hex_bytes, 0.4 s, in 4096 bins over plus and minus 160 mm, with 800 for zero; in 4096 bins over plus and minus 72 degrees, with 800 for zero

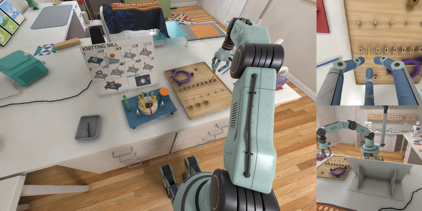R 377 526 632, -1 100 0, -98 -1 19, 26, tips 0 -21 147, 18 11 146, -18 11 146. Camera 642, 0 83 55, 100 0 0

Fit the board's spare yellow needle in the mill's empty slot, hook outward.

8097F8A188008017F2D06800800800800800800800800800
